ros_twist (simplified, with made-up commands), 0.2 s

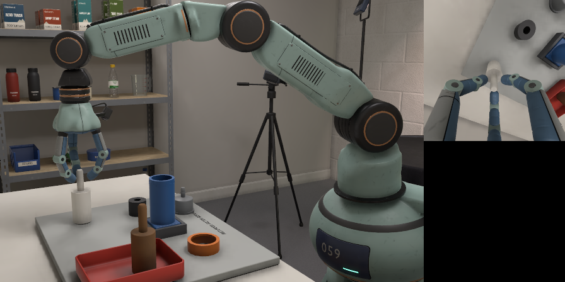R 542 -303 124, -1 0 -100, 14 99 0, 28, tips 0 -22 147, 19 11 146, -19 11 147. Base. Camera 891 564 367, -62 -76 -19, -78 63 0

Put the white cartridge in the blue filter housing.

twist: {linear: {x: 0.000, y: 0.000, z: 0.000}, angular: {x: 0.00, y: 0.00, z: 0.00}}
gripper: {position: 0.019}
thumb: {thumb_x: 0.000, thumb_y: 0.000, thumb_z: 0.000}
index: {index_x: -0.002, index_y: -0.006, index_z: 0.000}
middle: {middle_x: 0.000, middle_y: 0.000, middle_z: 0.000}
cmd_vel: {linear: {x: 0.000, y: 0.000}, angular: {z: 0.00}}
